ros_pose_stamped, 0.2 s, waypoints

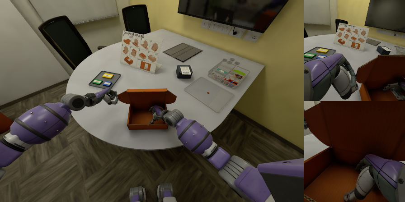R 468 -32 767, 2 51 -86, 100 -4 1, 50, tips 17 3 124, 14 93 125, 6 43 74, -10 40 66. L 528 147 891, -1 -67 -75, -100 2 0, 0, tips 17 -40 104, 20 -50 105, 7 -44 66, -10 -42 59. Base. Head -6 52. Camera 135 -7 1362, 61 -6 -79, -11 -99 0
right_pose: {position: {x: 0.4675, y: -0.0319, z: 0.7666}, orientation: {x: -0.695, y: -0.670, z: -0.191, w: 0.180}}
right_gripper: {position: 0.0505}
right_thumb: {thumb_x: 0.0166, thumb_y: 0.0028, thumb_z: 0.1243}
right_index: {index_x: 0.0140, index_y: 0.0932, index_z: 0.1254}
right_middle: {middle_x: 0.0058, middle_y: 0.0432, middle_z: 0.0740}
right_ring: {ring_x: -0.0101, ring_y: 0.0404, ring_z: 0.0662}
left_pose: {position: {x: 0.5277, y: 0.1468, z: 0.8910}, orientation: {x: 0.653, y: -0.668, z: 0.250, w: 0.254}}
left_gripper: {position: 0.0000}
left_thumb: {thumb_x: 0.0171, thumb_y: -0.0397, thumb_z: 0.1038}
left_index: {index_x: 0.0196, index_y: -0.0505, index_z: 0.1050}
left_middle: {middle_x: 0.0065, middle_y: -0.0441, middle_z: 0.0663}
left_ring: {ring_x: -0.0100, ring_y: -0.0418, ring_z: 0.0589}
base: {forward: 0.0000, left: 0.0000, turn_left: 0.000}
head: {pan: -0.105, tilt: 0.908}

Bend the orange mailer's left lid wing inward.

right_pose: {position: {x: 0.4641, y: -0.0308, z: 0.7531}, orientation: {x: -0.693, y: -0.670, z: -0.192, w: 0.183}}
right_gripper: {position: 0.0356}
right_thumb: {thumb_x: 0.0075, thumb_y: 0.0091, thumb_z: 0.1241}
right_index: {index_x: 0.0130, index_y: 0.0915, index_z: 0.1253}
right_ring: {ring_x: -0.0101, ring_y: 0.0405, ring_z: 0.0666}
left_pose: {position: {x: 0.5111, y: 0.1375, z: 0.8880}, orientation: {x: 0.671, y: -0.650, z: 0.254, w: 0.250}}
left_thumb: {thumb_x: 0.0171, thumb_y: -0.0407, thumb_z: 0.1038}
left_index: {index_x: 0.0206, index_y: -0.0505, index_z: 0.1060}
left_middle: {middle_x: 0.0065, middle_y: -0.0444, middle_z: 0.0643}
left_ring: {ring_x: -0.0100, ring_y: -0.0428, ring_z: 0.0559}
base: {forward: -0.0002, left: -0.0001, turn_left: 0.000}
head: {pan: -0.105, tilt: 0.893}
